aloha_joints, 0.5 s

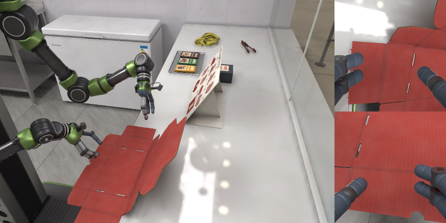R joints -40 -20 125 23 -52 97, 417 39 862, 70 14 -70, 18 -98 -1, 57, tips 0 -37 146, 12 37 147, -12 37 146. L joints 18 21 96 65 -108 100, 595 237 931, 19 -31 -93, 4 -95 32, 66, tips 0 42 146, 12 -40 147, -12 -40 147. Torso joints 586. Base. Camera 905 -690 1661, -19 78 -60, 98 22 -1
[0.314, 0.370, 1.683, 1.129, -1.892, 1.752, 0.52, 0.000, 0.042, 0.146, 0.012, -0.040, 0.147, -0.012, -0.040, 0.147, -0.690, -0.341, 2.187, 0.394, -0.906, 1.693, 0.45, 0.000, -0.037, 0.146, 0.012, 0.037, 0.147, -0.012, 0.037, 0.146, 0.586, 0.000, 0.000, 0.000]

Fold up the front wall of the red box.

[-0.063, 0.271, 1.874, 0.758, -1.825, 1.902, 0.53, 0.000, 0.043, 0.146, 0.012, -0.041, 0.147, -0.012, -0.041, 0.147, -0.959, -0.527, 2.120, -0.179, -0.581, 2.402, 0.39, 0.000, -0.034, 0.145, 0.012, 0.033, 0.146, -0.012, 0.033, 0.147, 0.586, 0.000, 0.000, 0.000]
